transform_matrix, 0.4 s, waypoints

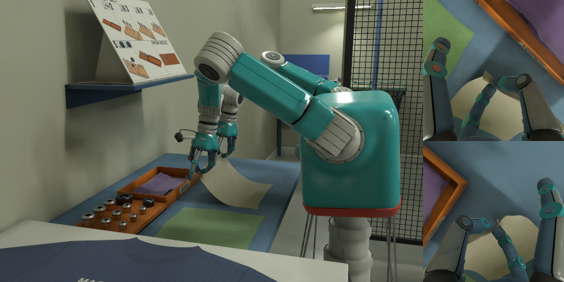R 447 -110 99, 17 -1 -99, -98 7 -17, 0, tips 0 -7 120, 76 0 122, 0 5 119, -75 0 122. L 448 100 100, 16 1 -99, 99 -7 16, 0, tips 0 8 120, 75 0 122, 0 -4 118, -76 0 122. Base. Camera -11 1328 488, 32 -92 -22, -95 -32 -1
right matrix: -0.075 -0.983 0.166 0.447 -0.997 0.075 -0.006 -0.110 -0.006 -0.166 -0.986 0.099; gripper: 0.000; thumb: 0.000 -0.007 0.120; index: 0.076 0.000 0.122; middle: 0.000 0.005 0.119; ring: -0.075 0.000 0.122
left matrix: 0.066 0.985 0.157 0.448 0.998 -0.069 0.013 0.100 0.024 0.156 -0.987 0.100; gripper: 0.000; thumb: 0.000 0.008 0.120; index: 0.075 0.000 0.122; middle: 0.000 -0.004 0.118; ring: -0.076 0.000 0.122
base: 0.000 0.000 0.000

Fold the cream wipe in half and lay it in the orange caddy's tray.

right matrix: -0.064 -0.960 0.274 0.447 -0.998 0.064 -0.009 -0.110 -0.009 -0.274 -0.962 0.135; thumb: 0.000 0.000 0.116; middle: 0.000 -0.005 0.112
left matrix: 0.055 0.961 0.272 0.448 0.998 -0.060 0.012 0.100 0.028 0.271 -0.962 0.135; thumb: 0.000 0.000 0.115; middle: 0.000 0.005 0.112; ring: -0.075 0.000 0.121
base: 0.000 0.000 0.001
